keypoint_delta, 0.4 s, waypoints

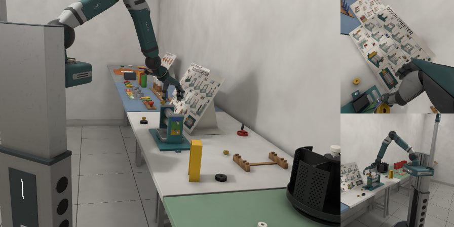R 33 361 1597, 8 100 5, 83 -10 55, 62, tips 25 9 124, 22 86 125, 4 86 125. Base. Camera 1389, 2 26 96, 100 -6 0

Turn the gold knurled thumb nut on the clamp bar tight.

R484500478504501503497501498t489500500i500500500m500500500 B500500499
